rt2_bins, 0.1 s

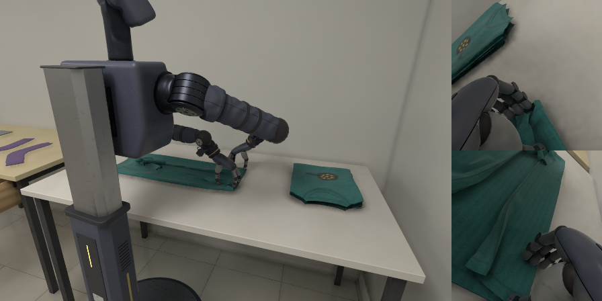R 541 -202 26, 0 1 -100, -7 100 2, 50, tips 15 14 124, 21 79 125, 4 79 125, -13 80 121, -28 82 109. L 349 -223 25, 0 -2 -100, -19 98 -2, 50, tips 15 -14 124, 21 -79 125, 4 -79 125, -13 -80 122, -28 -82 110. Base. Camera -563 -610 539, 86 37 -34, 40 -92 1

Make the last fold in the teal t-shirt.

0 128 128 127 128 128 128 123 128 128 128 128 128 128 128 128 128 128 128 128 128 128 128 128 128 128 128 128 128 123 128 128 128 128 128 128 128 128 128 128 128 128 128 128 128 128 128 128
